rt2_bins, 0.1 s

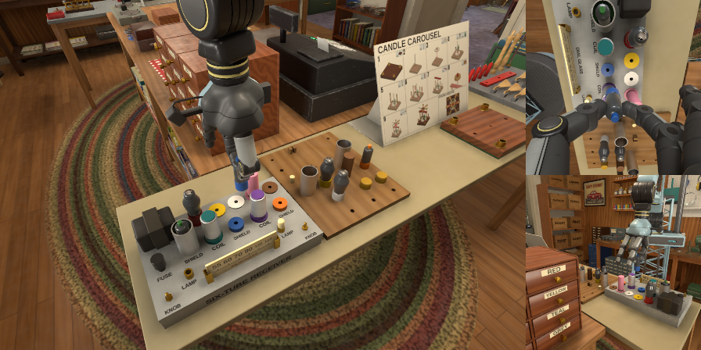R 680 -63 209, 3 -2 -100, 86 -51 3, 17, tips 0 -20 175, 30 99 175, 0 20 177, -30 99 175. Camera 398 239 560, 44 -59 -68, -82 -58 -3

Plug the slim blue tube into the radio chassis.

0 129 134 114 129 128 129 252 128 128 128 128 128 128 128 128 128 128 128 128
